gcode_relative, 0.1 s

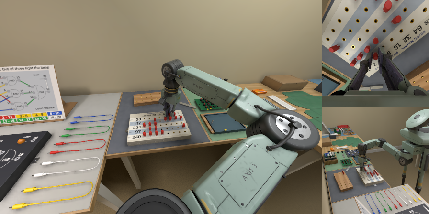R 659 -121 54, 0 0 -100, 71 70 0, 15. Base. Head -8 40. Camera 241 -12 460, 76 -11 -64, -14 -99 0

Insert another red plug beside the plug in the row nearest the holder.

G91 G1 X0.0 Y0.0 Z0.0 A0.0 B0.0 C0.0 S19.4
